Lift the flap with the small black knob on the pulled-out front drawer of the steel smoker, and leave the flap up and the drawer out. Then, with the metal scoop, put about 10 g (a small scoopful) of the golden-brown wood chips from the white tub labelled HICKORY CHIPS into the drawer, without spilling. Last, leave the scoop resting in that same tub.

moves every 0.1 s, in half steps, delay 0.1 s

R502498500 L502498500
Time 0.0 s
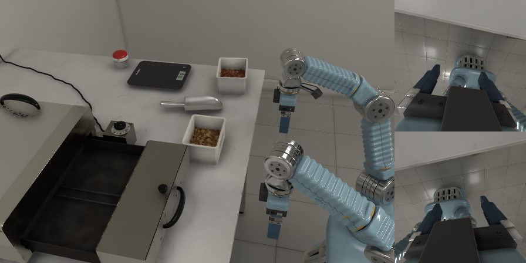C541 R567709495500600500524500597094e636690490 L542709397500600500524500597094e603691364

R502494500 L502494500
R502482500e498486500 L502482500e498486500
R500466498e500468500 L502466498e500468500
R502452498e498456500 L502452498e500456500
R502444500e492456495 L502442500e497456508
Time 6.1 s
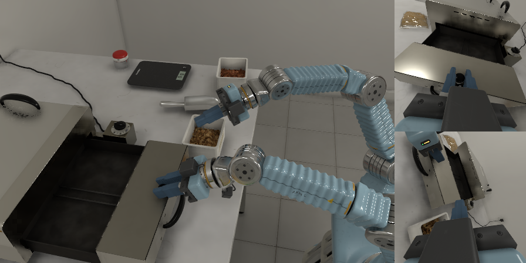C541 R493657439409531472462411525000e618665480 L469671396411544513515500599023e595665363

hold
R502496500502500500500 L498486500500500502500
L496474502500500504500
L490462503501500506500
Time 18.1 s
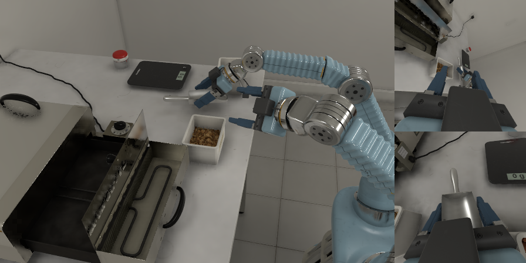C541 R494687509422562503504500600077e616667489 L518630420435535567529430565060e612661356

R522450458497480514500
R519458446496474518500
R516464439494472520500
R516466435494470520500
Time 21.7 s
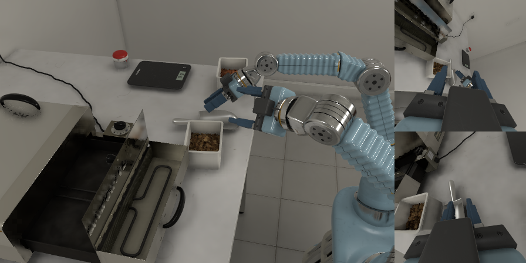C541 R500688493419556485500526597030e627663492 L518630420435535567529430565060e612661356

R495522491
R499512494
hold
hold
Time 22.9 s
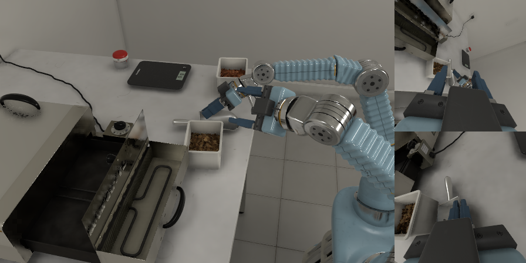C541 R498694492419557486501526597006e626664491 L518630420435535567529430565060e612661356

R506486503
R509472507
R513460509
R515452511
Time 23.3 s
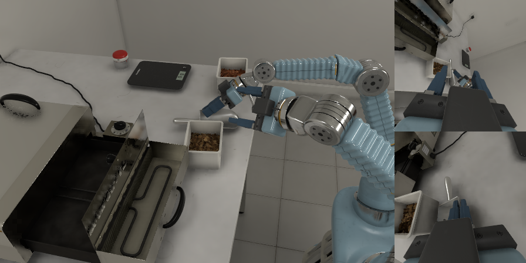C541 R499692492419557486501525597006e626663491 L518630420435535567529430565060e612661356

R515450511
R513456511
R511466509
R508480505
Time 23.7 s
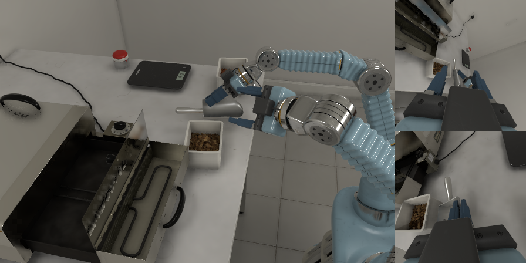C541 R502683495419557486501526597006e628663492 L518630420435535567529430565060e612661356

hold
hold
hold
R504488498498498502500 L510496497
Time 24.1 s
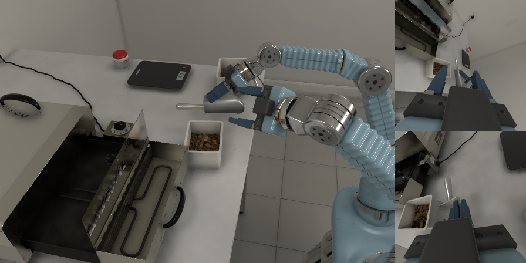C541 R503681495419557486501526597006e628663492 L518630420435535567529430565060e612661356

R508476497498496502500 L521496494498502498500
R517460494496492504500 L533496491498504496500
R521450486493488505500 L541496488498506496500
R522446478491484507500 L537498490498504496500
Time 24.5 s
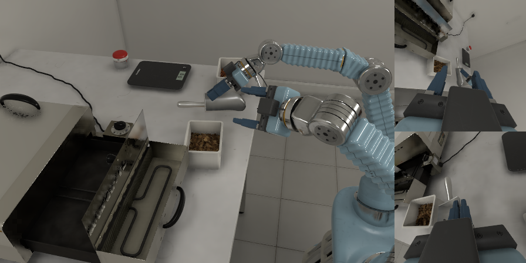C541 R504677495419556483498527596006e628663493 L521629419436536568529430565060e613660354

R519450468489480509500 L527496493498502496500
R514462457485474513500 L514498497
R511470453483470514500
R509474449483468514500
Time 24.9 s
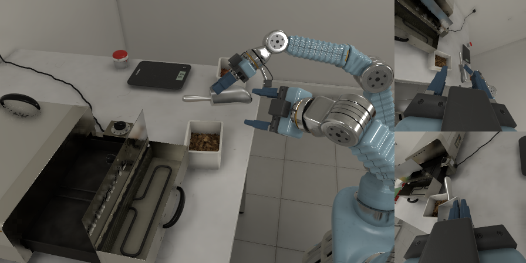C541 R507668488419549467483534593006e630663495 L526629417439539569529430565060e616660352

R509474445483468514500
R509476445483468514500
R509476447483468514500
R509476447483468514500
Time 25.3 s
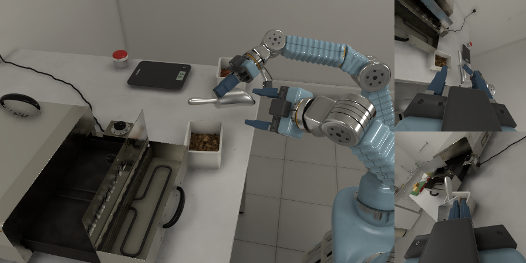C541 R509663477425536444459541581006e629664498 L526629417439539569529430565060e616660352

R509476445483468514500
R511476447483468514500
R511476449483468514500
R513476449483468514500 L502498500
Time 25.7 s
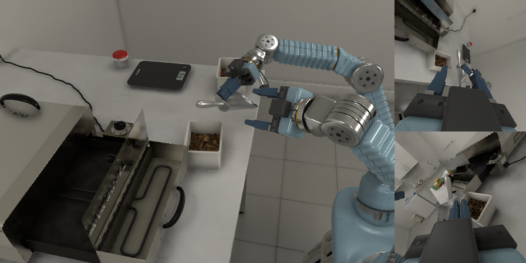C541 R511659466437521425438545564006e624666499 L526629417439539569529430565060e616660352

R513476449483468512500
R513476447481468514500
R513476449481468514500
R513476451483468514500
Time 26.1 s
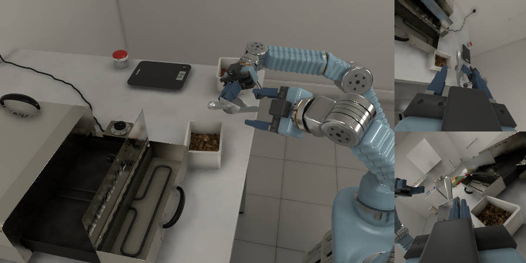C541 R513654456455505411421545543006e617670500 L526630417439539569529430565060e616660352

R515476453483470514500e447526487
R514478459485472513500e453526483
R514480463487476511500
R508486475489482507500
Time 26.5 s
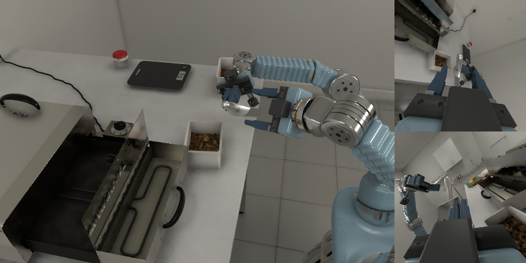C541 R515650446475491404411540519006e607675497 L526630417439539569528430565060e616660352

R506490482491488505500
hold
hold
hold
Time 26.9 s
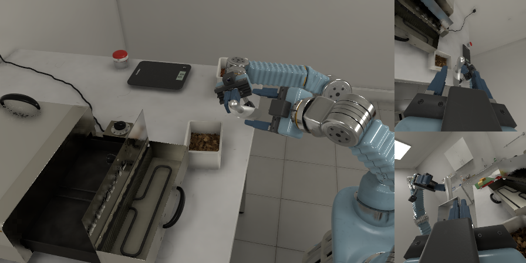C541 R516648442485485402408537508006e602678496 L526630417439539569528430565060e616660352

hold
L495500506
R502496498 L489504515
L479512526498500500500
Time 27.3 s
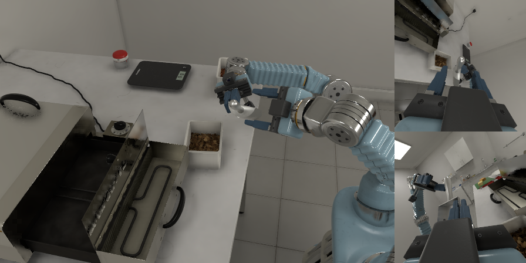C541 R516648442485485402408537509006e603678496 L526630417439539569529430565060e616660352

L472518536498500502482
L468520539
L466520541
L468518537
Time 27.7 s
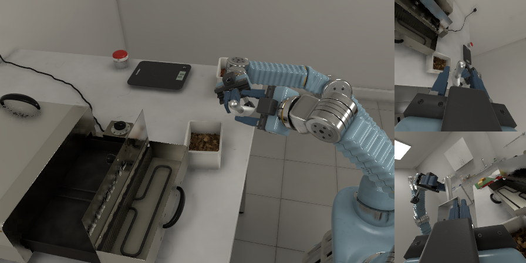C541 R516648442485485402408538509006e603678496 L520633424439539569529430566043e612660356

L473516534
L480510524500500500500
L488506517
hold
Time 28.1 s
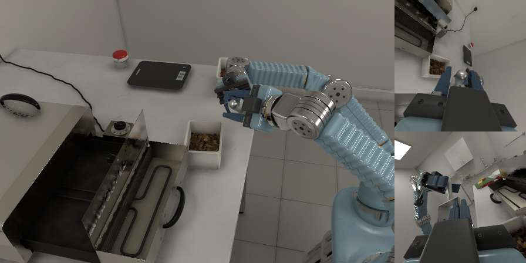C541 R516648442485485402408538509006e603678496 L514637431439539568529430566042e607661360

L502498502
L502496500
L502496500500500500460
L502496500500500500460
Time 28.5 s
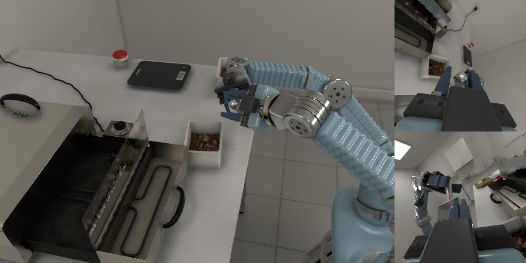C541 R516648442485485402408537509006e603678496 L513638432439539568529430566042e607661361

L502496500500500500462
hold
hold
hold
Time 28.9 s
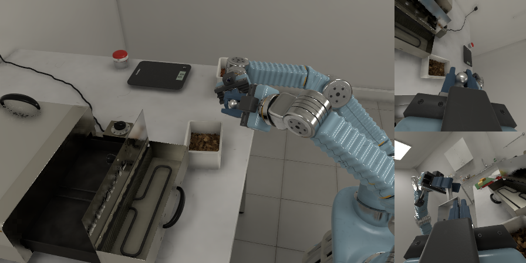C541 R516648442485484402408538509006e603678496 L513638432439540568529430566025e606661361

hold
hold
R504498500502500500521
hold
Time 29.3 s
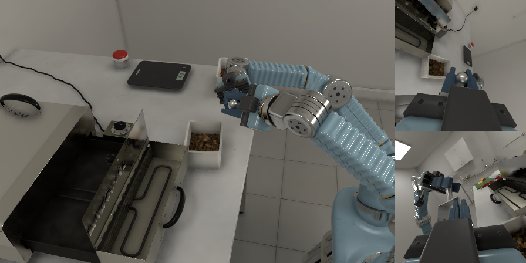C541 R516648442485484402408538509006e603678496 L513638432439540568529430566025e606661361

hold
hold
hold
hold
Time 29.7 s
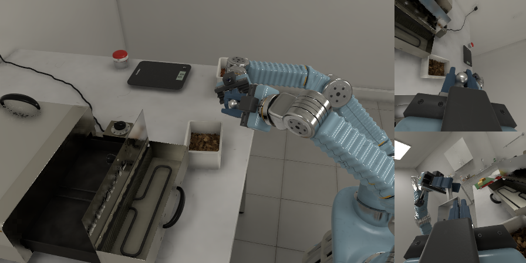C541 R516648442484485402408537509010e603678496 L513638432439540569529430566025e606661361

hold
hold
hold
hold
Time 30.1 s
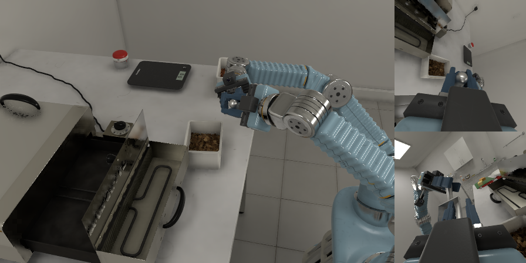C541 R516648442485485402408537509027e603678496 L513638432439540568529431566025e606661361

R501496506
R502494520
R506492545
R509488571
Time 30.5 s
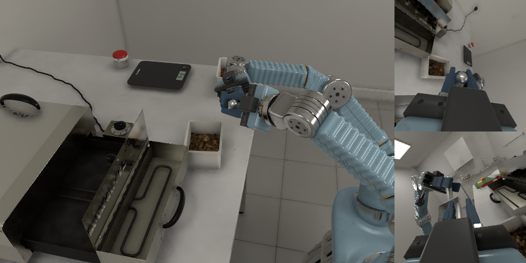C541 R516648444485485402408537509027e602678496 L513638432439540568529431566025e606661361

R520488586500502500500 L498498498
R533492590502508498500 L491498493498496502500
R552492583506512499500 L477498488496490502500
R567494577508514497500 L460498482494484501500
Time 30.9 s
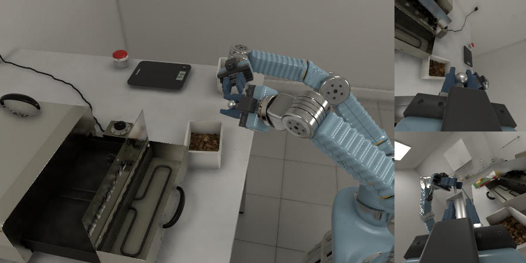C541 R520647460482486403408538512027e606678503 L512638431438540568528431567025e606661361

R573498573508516497500 L440500474492478503500
R573500571508518497500 L429500469491474505500
R575500572510518497500 L425498465491472505500
R575500572511518495500 L433498469492474503500
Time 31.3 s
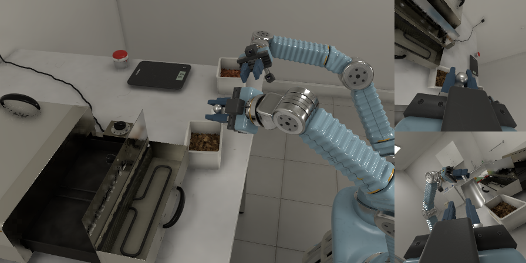C541 R534647476470491405411539524027e626669508 L501639427429542556520436574025e600662367

R575500574511518495500 L448498475492480503500
R575498572510518497500 L468498483496486504500
R575498572510518497500 L481498488498492502500
R575498572510516497500
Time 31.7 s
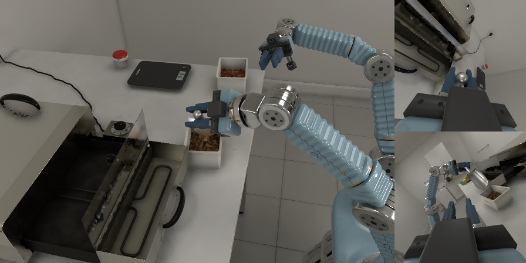C541 R549647491457498410417539539027e644665508 L489639422421544543510440579025e593665374

R573500573510516497500 L498498498
R570500569508516497500
R559498556508514497500
R542498540506510497500
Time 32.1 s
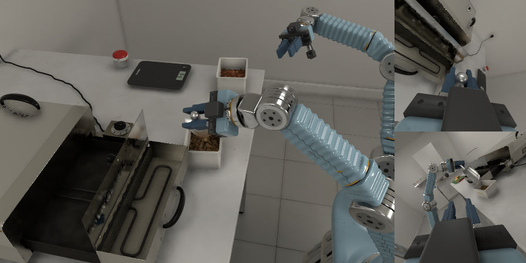C541 R564648506446505416423538551027e656663506 L488639421420544542509441580025e591666375

R524498522
R511498509
hold
hold
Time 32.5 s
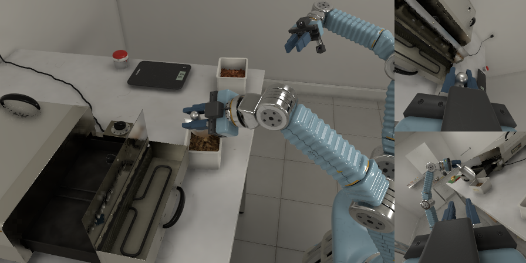C541 R570648512443508419426538556027e658662505 L488639421420544542509441580025e591666375

hold
hold
hold
R500496496 L502496496
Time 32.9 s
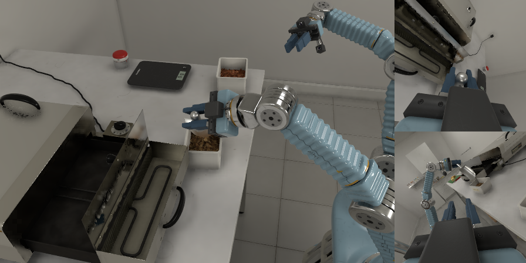C541 R570648512443508418426538556027e658663505 L488639421420544542509441580025e591666375

hold
hold
hold
L502502504494498501500
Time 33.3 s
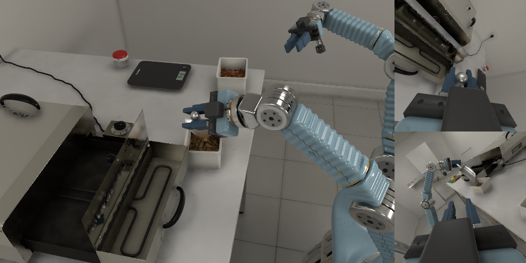C541 R570648512443508418426538555027e658663505 L488639421420544542509441580025e591666375

L503510512486498501500
L504522524476498500500
L505530533470496501500
L504532539468496501500
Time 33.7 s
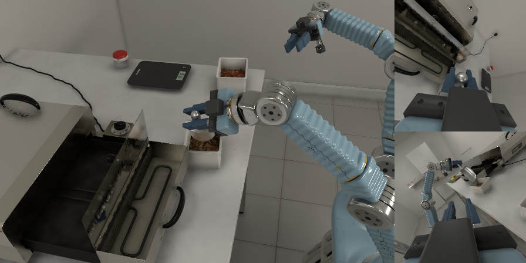C541 R570648512443508418426538555027e658663505 L488641423420547536508449585025e591666378

L506530537472498501500
L505530531478498500500
R502496496 L505530527486500501500
L504528520492500501500
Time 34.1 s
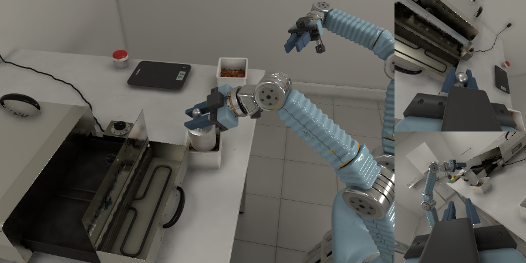C541 R570648512443508418426538555027e658663505 L489649431419553524507467594025e591666385

L505526513
L504526504504500498500
L502524498512500499500
L501518490518500498500
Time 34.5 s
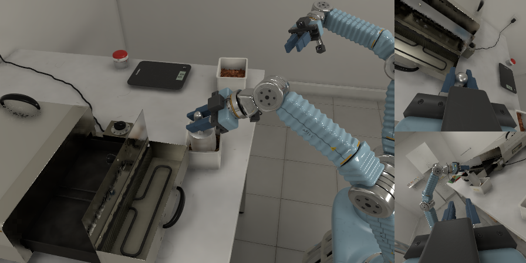C541 R570648512443508418426538555027e658662505 L489655435418553523507470595025e594665383

L502514484522500496500
L502514482524500496500
L500514482526500497500
L501516486526502497500
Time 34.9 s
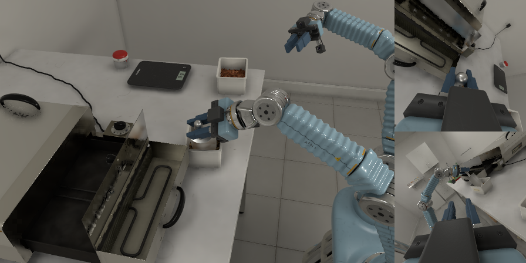C541 R570648512443508418426538555027e658662505 L489659432419550530506455589025e598663376

L501518490526500497500
L501518494524500498500
L502520498524500498500
L502522500524500496500
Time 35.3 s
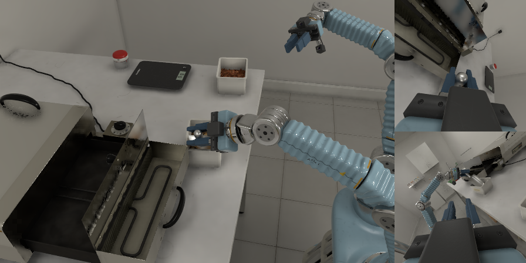C541 R570648512443508418426538555027e658663505 L489663431420545540505439579025e601662368

L502520502522500496500
L502522504522500496500
L503522506522500498500
L504520504520500498500
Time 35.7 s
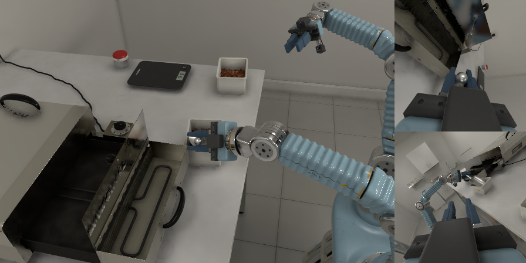C541 R570648512443508418426538555027e658662505 L489667431421539547504426567025e603661364

L502518500520500498500
L501510494522500496500
L499500488522500496500
L498490484518502498500
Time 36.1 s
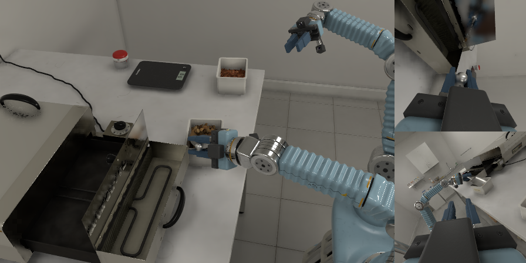C541 R570648512443508418426538555027e658662505 L489671432421531553502415553025e604661361

L500484480516502500500
L500484476516500500500
L501488474518500500500
L499496472522500498500
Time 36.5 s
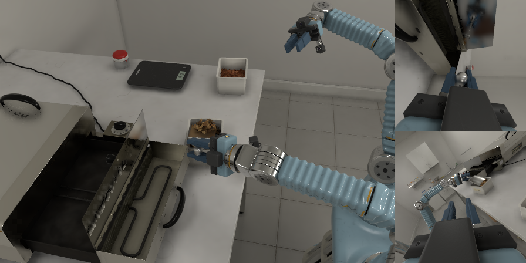C541 R570648512443508418426538555027e658663505 L489669428422526557502410543025e605662357

L497500470524500496500
L499502470526500497500
L499500470528500497500
L499502472532500497500
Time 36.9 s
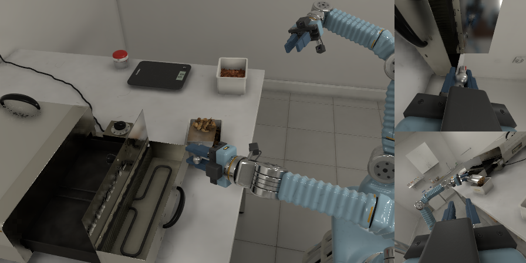C541 R570648512443508418426538555027e658663505 L488670423423517561500404527025e606663352

L499502474534500497500
L500504476536500498500
L500506482536500498500
L499506488530500497500
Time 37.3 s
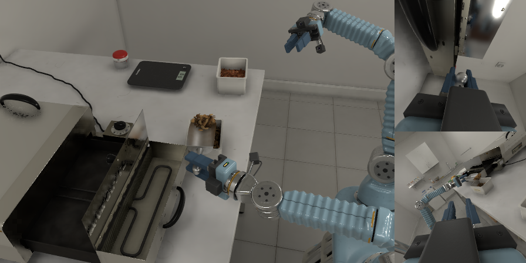C541 R570648512443508418426538555027e658663505 L488671417423505563497400504025e607664348

L499504490522498498500
L500500496512500499500
hold
L500498498502500500500
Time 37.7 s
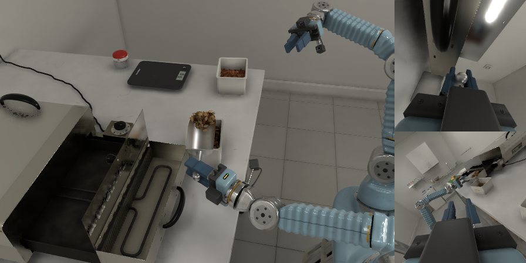C541 R570648512443508418426538555027e658662505 L487673416423495563496401488025e606664348

hold
hold
hold
hold
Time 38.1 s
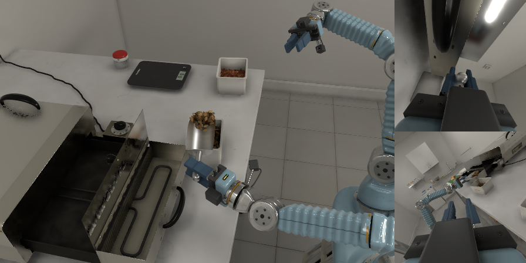C541 R570648512443508418426538555027e658662505 L487673415423495563496401487025e606664348

L500492496
L499486494
L495480489
L491472485500498500500
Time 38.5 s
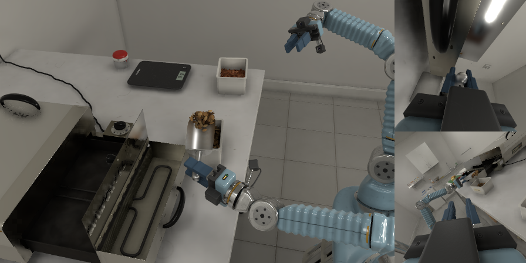C541 R570648512443508418426538555027e658662505 L487672415423495563496401487025e606664348

L486464481
L482456476500498500500
L479452472500498500500
L475450467498498500500
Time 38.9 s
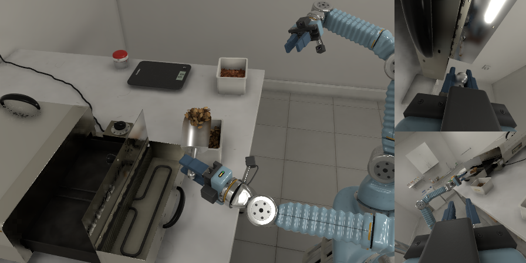C541 R570648512443508418426538555027e658662505 L484666412422496562496401488025e605665347

L472456461498496500500
L468464459496496502500
L464472454496498502500
L461482450494498501500
